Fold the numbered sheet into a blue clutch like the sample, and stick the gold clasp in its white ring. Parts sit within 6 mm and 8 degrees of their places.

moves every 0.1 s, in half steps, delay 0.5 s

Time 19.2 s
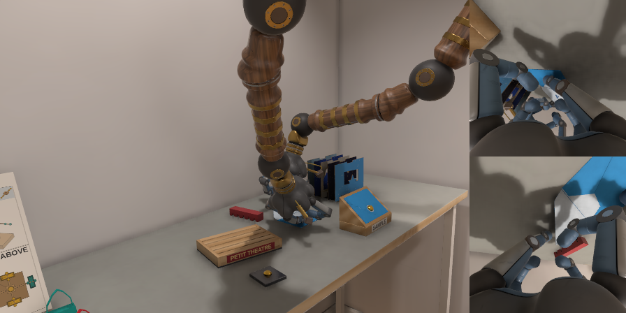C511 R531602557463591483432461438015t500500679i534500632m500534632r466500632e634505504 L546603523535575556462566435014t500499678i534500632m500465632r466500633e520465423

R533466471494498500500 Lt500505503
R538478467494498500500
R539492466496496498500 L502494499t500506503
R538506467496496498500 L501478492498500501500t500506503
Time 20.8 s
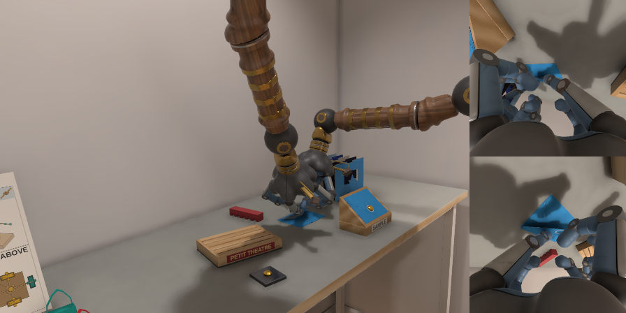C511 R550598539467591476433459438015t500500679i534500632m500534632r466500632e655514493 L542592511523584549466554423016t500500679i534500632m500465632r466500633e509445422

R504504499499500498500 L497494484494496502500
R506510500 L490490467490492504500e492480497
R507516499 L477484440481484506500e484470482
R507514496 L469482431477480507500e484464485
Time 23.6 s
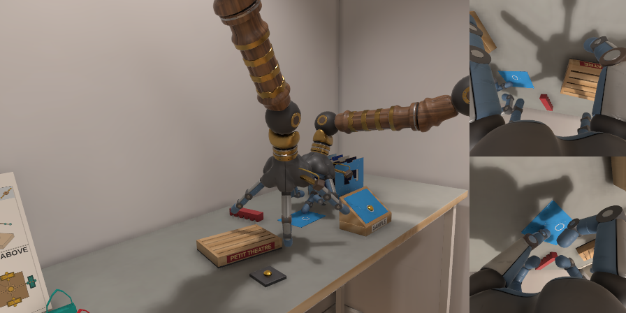C511 R550597540467591475433459438022t500493682i534500632m500534632r466500632e654514494 L531587487506596528484529406175t500596679i644500659m500401679r354500657e502436409

R476478595 L487504458489482502500t500492500m500511500e507530454
R484498594504498499500 L487504458487482501500t500492500m500511500e510532454
R492514579 L486504459487482501500t500492500m500512500e512532455
R500526555504500502500 L486506459489482499500t500493500m500512500e514534458
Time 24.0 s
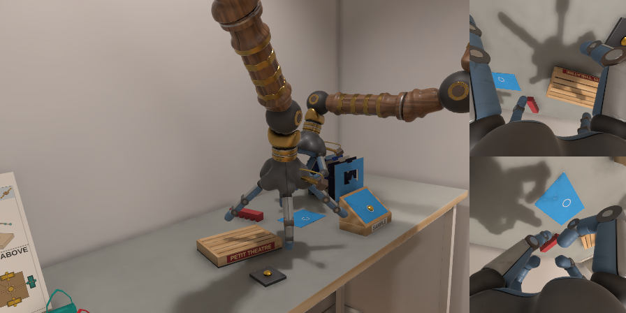C511 R544581553467591476434460436016t500499679i534500632m500534632r466500632e643509500 L527588477502598520498520402157t500590679i644500659m500414679r354500657e502441396

R504520529 L487506458489482499500t500492500m500512500e517536459
L486506459489482499500t500492500m500512500e518536460
R504498499 L487508458490484498500t500490500m500512500e520536462
L485508458492488499500t500489500m500513500e515522468
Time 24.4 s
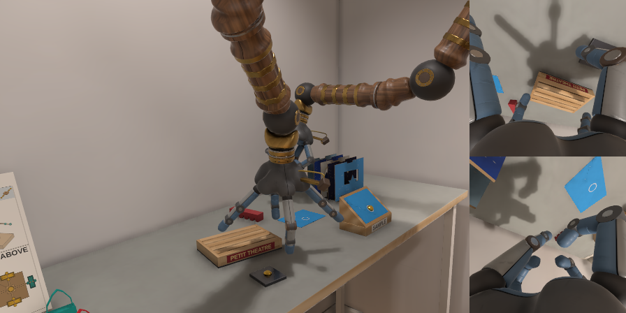C511 R539578574468592478436462434015t500500679i534500632m500534632r466500632e631500513 L523589468499599511512511401133t500580679i644500659m500427679r354500657e504448385

L485510458t500488500m500513497e507508478
L486512459498498501500t500488500m500513492e504502478
L487514461t500487499m500512488e512514468
L488516462t500487498m500512487e521528460
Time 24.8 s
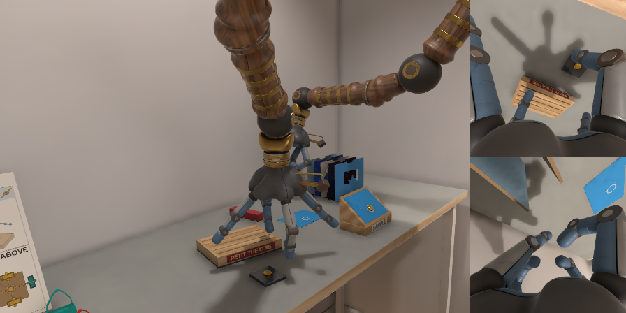C511 R539581580467592479436462433015t500500679i534500632m500534632r466500632e630499516 L520590458500600503525503403109t500570679i644500659m500442679r354500657e508455374

L491518468t500487493m500511491e520526472
L493516477t500489490m500510496
L498510489t500490488m500503499
Lt500488490m500504499
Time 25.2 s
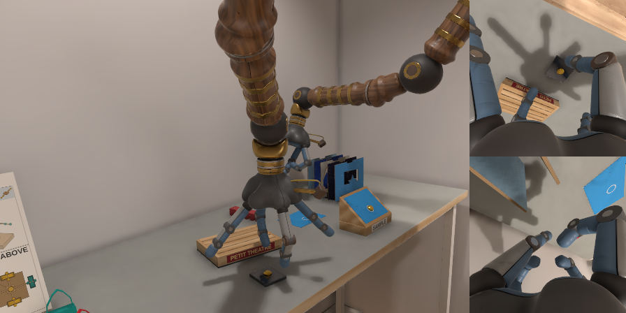C511 R539581580467592479436462433015t500500679i534500632m500534632r466500632e630499516 L516593449500600500529500404078t500555679i644500659m500458674r354500657e510457367

Lt500490494
Lt500493498
L503498500t500499501m500502499
Lt500501500i499500501m500511494r504500504
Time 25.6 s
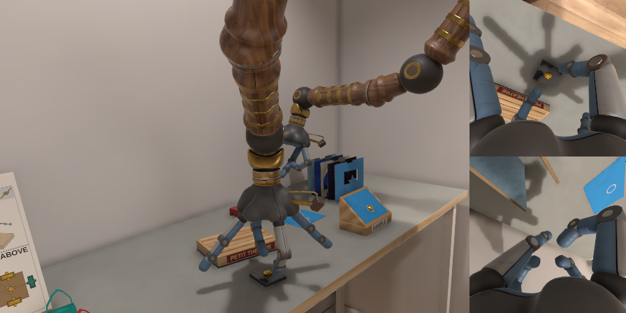C511 R539581579467592479436462433015t500500679i534500632m500534632r466500632e630499516 L514597442500600500529500404048t500539671i644500659m500471663r354500657e513461362

Lt500503499i502500498m500500501r501500500
Lt500497499m500498502
Lr499500499
Li503500497r495500496
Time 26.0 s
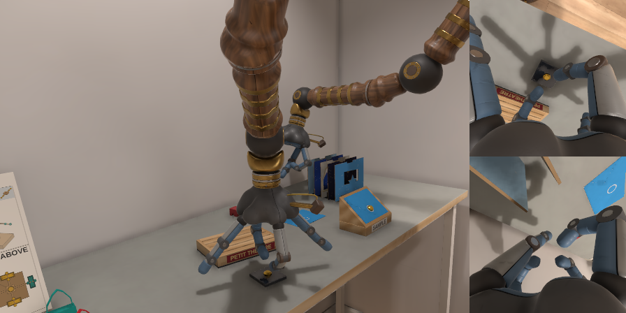C511 R539581580467592479436462433015t500500679i534500632m500534632r466500632e630499516 L514597443500600500529500404034t500528663i644500659m500474662r354500657e513461362

Lr495500496
R504496499
L501504502
L498518507
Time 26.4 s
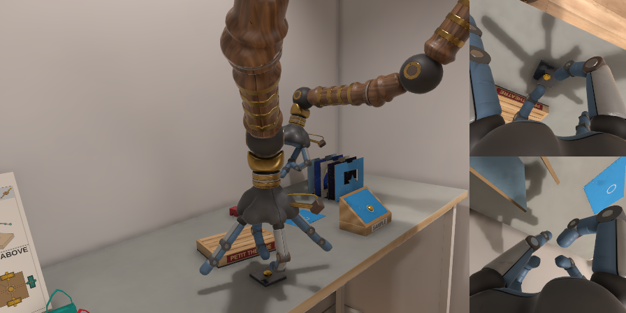C511 R539581580467592479436462433015t500500679i534500632m500534632r466500632e630499516 L514598443500600500529500404033t500528663i644500660m500476662r359500662e513461362

R503500500 L495526510
L498524507
L500518503500500500500r498500498
L503512500e510518505
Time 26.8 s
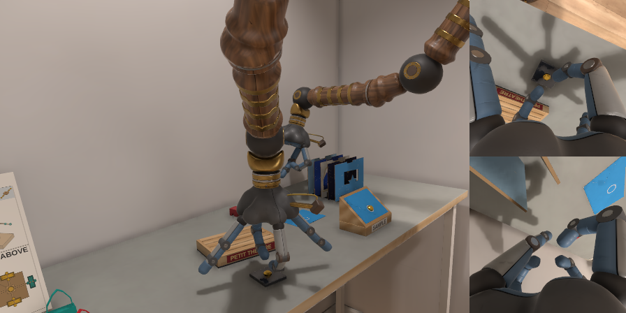C511 R539581580467592479436462433015t500500679i534500632m500534632r466500632e630499516 L514598443500600500529500404032t500526663i644500660m500475663r355500658e513461362

L502506499e510518499
Le507512502
hold
hold
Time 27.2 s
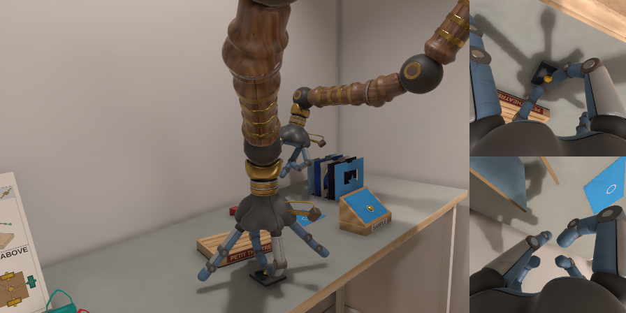C511 R539581580467592479436462433015t500500679i534500632m500534632r466500632e630499516 L513603444500600500529500404032t500526663i644500660m500475663r355500659e515465365

hold
Lt500495500i502500498m500505500r498500498
hold
Lt500495500m500505500
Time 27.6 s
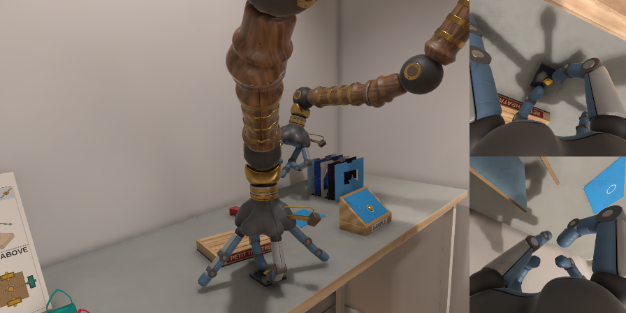C511 R539581579467592479436462433015t500500679i534500632m500534632r466500632e630499516 L512605444500600500529500404031t500526663i644500660m500475663r356500659e516467364

Lt500495500i503500497m500505500
Lt500495500m500505500
Lt500495500m500505500
Lt500501500m500505500
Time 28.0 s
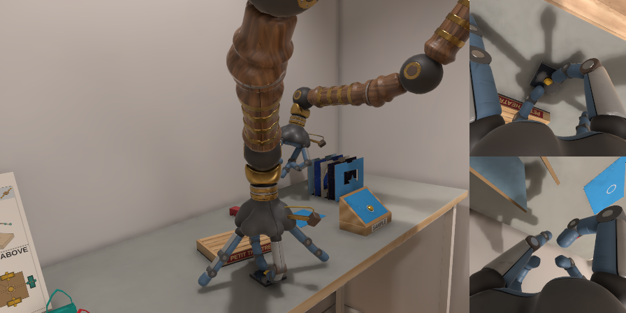C511 R539581580467592479436462433015t500500679i534500632m500534632r466500632e630499516 L512605444500600500529500404024t500522663i643500660m500478663r356500660e516467364

Lm500502500
Lt500498499i503500497m500502498r498500498
L503500500t500495498i499500501m500504497r502500502
L503496500i496500503r506500505
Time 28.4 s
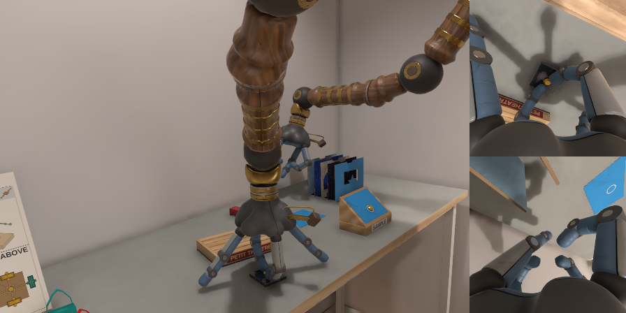C511 R539581580467592479436462433015t500500679i534500632m500534632r466500632e630499516 L512605444500600500529500404013t500516663i642500661m500484663r357500660e516467364

L503488500i494500504r507500505
L503480500i494500504m500505497r506500505
L503474500i492500506r504500503
L503472500i492500505
L503472500i492500505
L502478499
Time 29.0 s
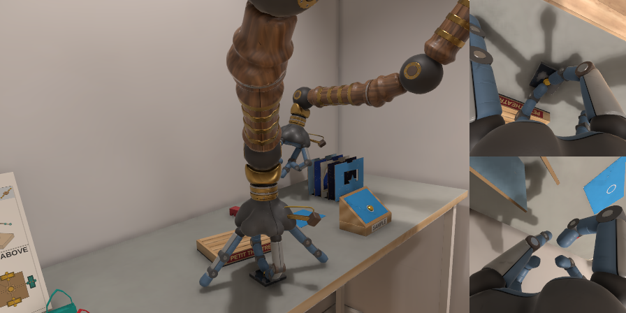C511 R539581580467592479436462433015t500500679i534500632m500534632r466500632e630499516 L512604444500600500529500404012t500516663i639500664m500485663r361500664e516466364

L503488500t500496498i495500502
hold
Li496500502
hold
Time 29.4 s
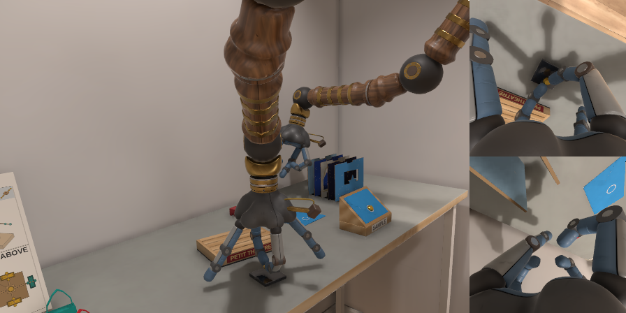C511 R539581580467592479436462433015t500500679i534500632m500534632r466500632e630499516 L512599444500600500529500404011t500516663i629500671m501485663r368500669e515463362

L505494509t500497498m499503498
L508484527500498500500t500498498i502500499r498500498
L512478550500496500500i505500497m499502498r496500497
L520480572500496500500i508500496r495500496e491508563
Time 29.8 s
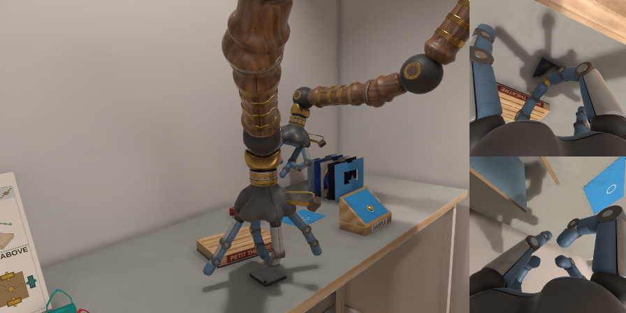C511 R539581580467592479436462433015t500500679i534500632m500534632r466500632e630499516 L512597444500600500529500404011t500516663i623500673m501485663r368500669e514462361

L528486587500496500500i508500495m500502499r493500494e495514579
L530490593498494501500t500499499i507500496m500502499r493500494e501520581
L533492593500494500500i505500496r493500494e507522581
L535494589501496502500i504500497r492500494e510522581
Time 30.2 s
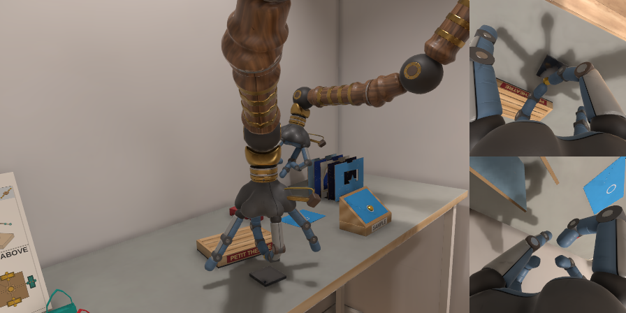C511 R539581579467592479436462433015t500500679i534500632m500534632r466500632e630499516 L513594450500600500531500405011t500516663i623500673m500485663r370500670e514463365

L535496589501496502500i504500498e513520582
L536500588500494500500i503500498r493500494e518520585
L538500589501494502500e522518587
L536502588501494502500i503500497e525516584
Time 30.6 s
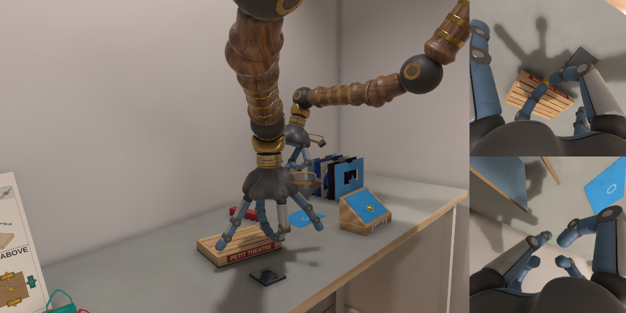C511 R539581580467592479436462433015t500500679i534500632m500534632r466500632e630499516 L520592470501600499534499406012t500515663i632500668m500484663r368500669e513466382

L538504586e529516586
L541504586501496502500r494500495e534514587
L545506585503494500500e538512586
L545510583503494500500e544510587
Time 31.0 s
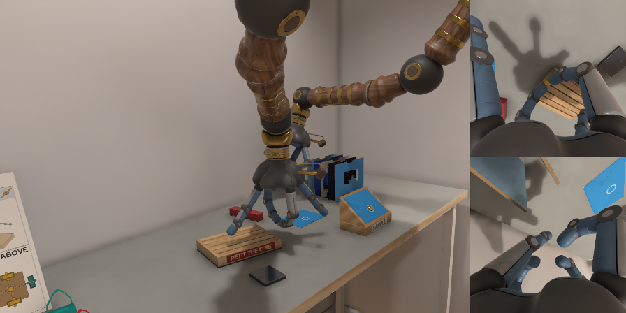C511 R539581580467592479436462433015t500500679i534500632m500534632r466500632e630499516 L527592490500600499538499408012t500515663i634500667m500485663r363500666e517470400

L545512580501496502500e549510587
L551516577501496502500e556512586
L554520565e557512575
L547522544e550510555
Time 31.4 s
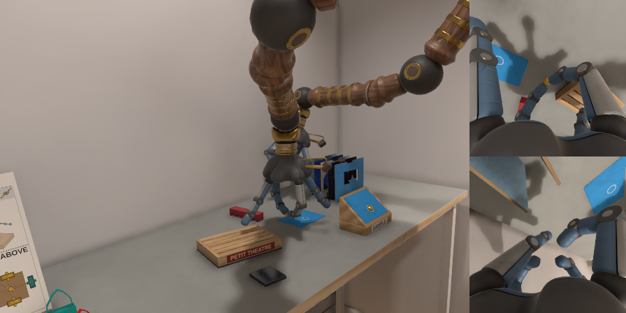C511 R539581580467592479436462433015t500500679i534500632m500534632r466500632e630500515 L536594509501600499542499409012t500515663i635500667m500485663r364500666e524473419

L534518524e535508534
L517508507
L504500499
hold
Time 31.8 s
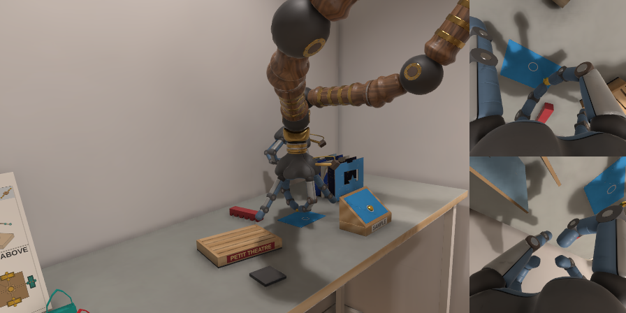C511 R539581580467592479436462433015t500500679i534500632m500534632r466500632e630500515 L547598527501600499545498411012t500515663i635500667m500485663r363500665e536475437

hold
hold
hold
L500498494
